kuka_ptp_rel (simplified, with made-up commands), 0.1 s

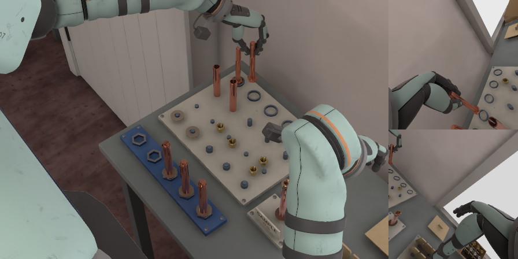R joints 31 13 -18 121 62 -142 86, 449 -130 269, 0 0 -100, 100 0 0, 81, tips 13 -10 103, 18 89 104, 3 90 105. L joints 44 45 -40 69 82 -49 5, 605 256 149, 8 -11 -99, -89 44 -12, 4, tips 13 -30 104, 20 -47 105, 5 -46 105. Torso joints 377. Base. Camera 2 -404 998, 35 52 -78, 79 -61 -4

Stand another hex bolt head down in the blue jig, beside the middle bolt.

L: PTP_REL {A1 -1.17, A2 3.43, A3 0.49, A4 6.37, A5 -0.16, A6 -1.78, A7 4.23}
L: GRIP(0.0)
